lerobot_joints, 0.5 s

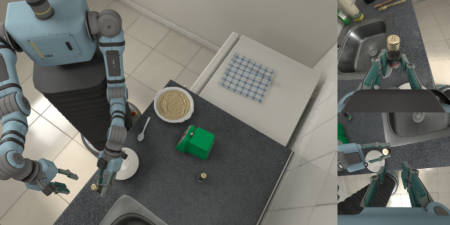R joints 78 -14 38 15 -104 163, 572 -11 249, 12 34 -93, 60 -78 -20, 40. L joints 32 -6 88 20 -74 -50, 591 80 136, 66 -42 -62, -69 -67 -28, 32. Torso joints 450. Camera 757 306 1106, -41 8 -91, 18 98 1
{"right_j1.pos": 77.6, "right_j2.pos": -14.4, "right_j3.pos": 38.1, "right_j4.pos": 14.7, "right_j5.pos": -103.9, "right_j6.pos": 163.1, "right_grip.pos": 33, "left_j1.pos": 31.6, "left_j2.pos": -6.0, "left_j3.pos": 87.8, "left_j4.pos": 20.0, "left_j5.pos": -74.0, "left_j6.pos": -49.8, "left_grip.pos": 27, "t1.pos": 450.1}

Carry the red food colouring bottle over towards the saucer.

{"right_j1.pos": 77.4, "right_j2.pos": -14.4, "right_j3.pos": 38.4, "right_j4.pos": 14.8, "right_j5.pos": -104.1, "right_j6.pos": 163.1, "right_grip.pos": 33, "left_j1.pos": 36.4, "left_j2.pos": -9.9, "left_j3.pos": 83.9, "left_j4.pos": 21.8, "left_j5.pos": -81.2, "left_j6.pos": -58.0, "left_grip.pos": 0, "t1.pos": 450.1}
